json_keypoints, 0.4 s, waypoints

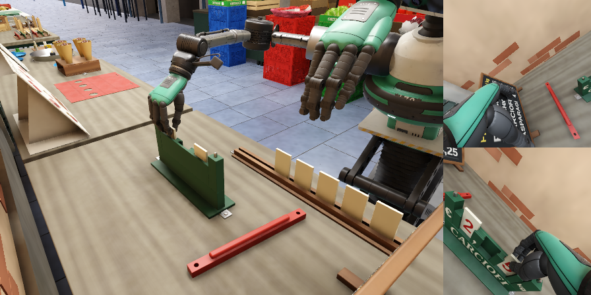R 641 -386 942, 4 0 -100, 99 15 4, 3, tips 16 38 125, 20 58 126, 4 54 126, -13 51 121, -28 52 110. L 599 22 1125, 0 0 -100, -100 0 0, 96, tips 15 12 123, 21 -106 124, 4 -106 125, -13 -107 122, -28 -104 102. Camera 1007 235 1292, -57 -65 -50, -74 67 -3
{"right": {"points": [636.8, -385.4, 1061.4, 629.8, -387.4, 941.1, 652.8, -384.1, 941.9], "thumb": [16.2, 37.7, 124.7], "index": [20.5, 57.6, 126.0], "middle": [4.3, 54.4, 125.6], "ring": [-12.7, 50.7, 121.4], "little": [-27.7, 52.2, 109.5]}, "left": {"points": [599.0, 22.0, 1244.7, 540.9, 22.0, 1124.7, 656.9, 22.1, 1124.6], "thumb": [15.0, 12.0, 123.1], "index": [21.1, -105.6, 124.2], "middle": [3.9, -106.2, 125.3], "ring": [-12.6, -106.9, 121.5], "little": [-28.1, -104.4, 102.2]}}

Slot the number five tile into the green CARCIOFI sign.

{"right": {"points": [627.8, -350.5, 1101.4, 614.1, -353.5, 980.8, 650.6, -348.2, 982.2], "thumb": [14.9, 29.1, 124.6], "index": [20.5, 67.0, 125.9], "middle": [4.3, 65.0, 125.4], "ring": [-12.7, 61.5, 121.2], "little": [-27.7, 64.9, 109.5]}, "left": {"points": [599.4, 21.8, 1244.8, 541.3, 21.8, 1124.8, 657.3, 21.8, 1124.8]}}
